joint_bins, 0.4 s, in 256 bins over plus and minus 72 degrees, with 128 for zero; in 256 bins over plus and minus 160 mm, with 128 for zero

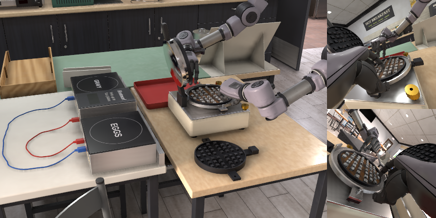R joints 27 6 39 -105 74 65, 540 -80 139, 15 46 -88, 12 87 48, 29, tips 15 16 124, 23 77 125, 5 43 75, -11 40 66, -27 38 59. L joints 12 10 54 -96 77 88, 456 112 137, -5 -57 -82, -42 76 -50, 23, tips 14 -20 124, 23 -73 125, 5 -44 74, -11 -40 66, -27 -37 59. Torso joints 635. Base. Camera 1037 1306 747, -23 -86 -45, -97 26 0

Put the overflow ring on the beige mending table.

127 125 127 127 125 127 79 128 128 128 128 128 128 128 128 128 128 128 128 128 128 128 131 125 122 126 126 125 60 128 128 128 128 128 128 128 128 128 128 128 128 128 128 128 128 128 128 128
